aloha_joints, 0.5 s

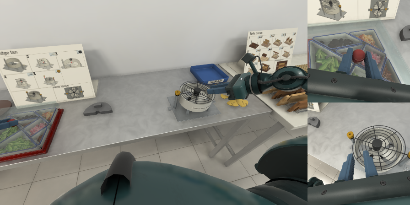R joints 27 107 -44 126 -60 19 -32, 424 -332 195, 64 46 -61, 58 -81 -1, 21. L joints 23 84 -42 82 -40 31 -67, 512 503 97, 73 -35 -58, -44 -90 0, 27. Torso joints 381. Base. Camera 108 -17 510, 68 -15 -72, -22 -98 0
[0.395, 1.474, -0.735, 1.439, -0.703, 0.535, -1.168, 0.24, 0.473, 1.863, -0.769, 2.194, -1.039, 0.324, -0.559, 0.19, 0.381, 0.000, 0.000, 0.000]

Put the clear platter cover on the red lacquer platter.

[0.376, 1.453, -0.735, 1.424, -0.684, 0.523, -1.206, 0.00, 0.475, 1.863, -0.772, 2.194, -1.036, 0.324, -0.563, 0.19, 0.381, 0.000, 0.000, 0.000]
